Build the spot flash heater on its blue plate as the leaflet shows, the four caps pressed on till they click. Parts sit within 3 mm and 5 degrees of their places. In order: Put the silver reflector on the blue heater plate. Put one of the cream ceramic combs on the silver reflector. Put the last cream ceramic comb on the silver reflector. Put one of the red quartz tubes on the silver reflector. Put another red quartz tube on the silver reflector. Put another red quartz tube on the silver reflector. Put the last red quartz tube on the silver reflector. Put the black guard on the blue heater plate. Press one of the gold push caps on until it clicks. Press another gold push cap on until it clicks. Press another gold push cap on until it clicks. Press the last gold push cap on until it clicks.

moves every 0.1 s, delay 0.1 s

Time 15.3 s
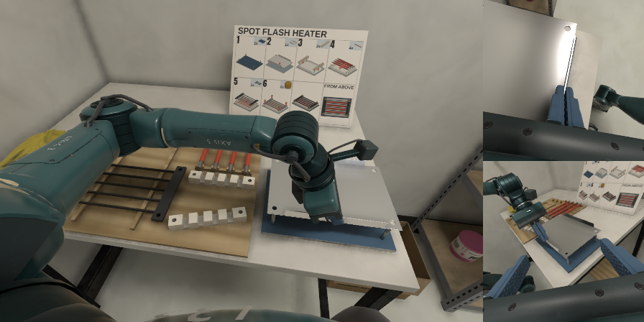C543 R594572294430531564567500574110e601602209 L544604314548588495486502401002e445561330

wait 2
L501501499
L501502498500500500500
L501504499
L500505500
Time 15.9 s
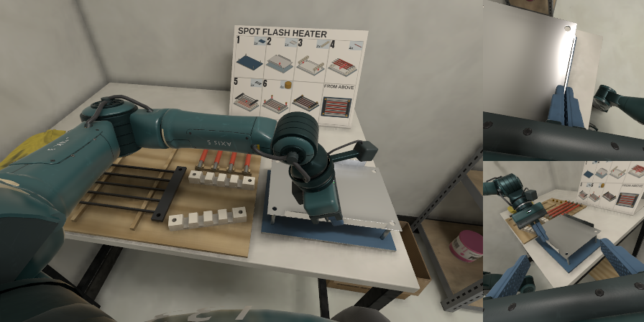C543 R594572294430531564567500574110e601602209 L544604313548588494486501401002e445561330

L500505500
L500505500
L500505500
L500505500
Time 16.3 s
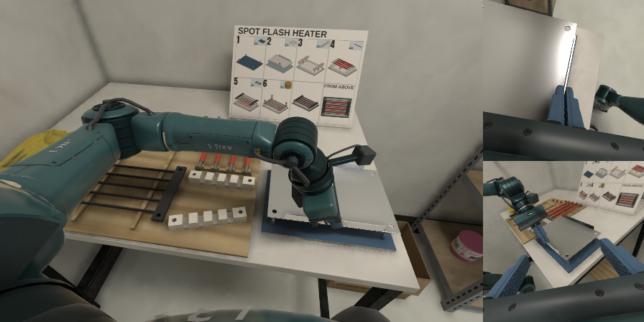C543 R594572294430531564567500574110e601602209 L544607313548588494486501401002e445563330

L500504500
L500505500
L500505500
L500505500
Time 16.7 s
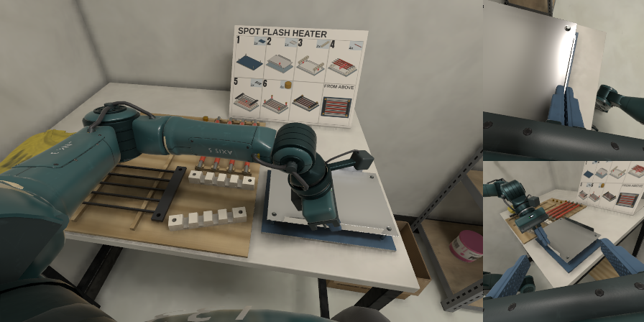C543 R594572294430531564567500574110e601602209 L544610313547588494486501401002e445564330

L500505500
L500505500
L500505501
L500505501
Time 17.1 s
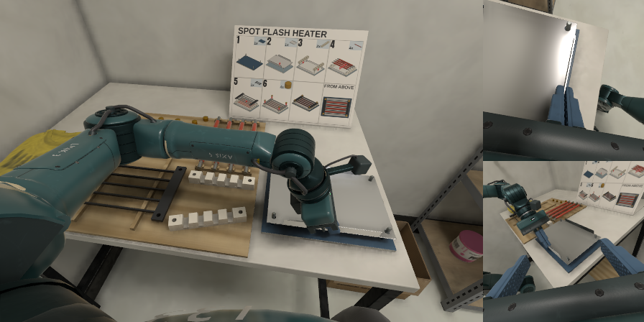C543 R594572294430531564567500574110e601602209 L544612313548588494486501401002e445565329

L500505500
L500505500
L500505500
L500504501
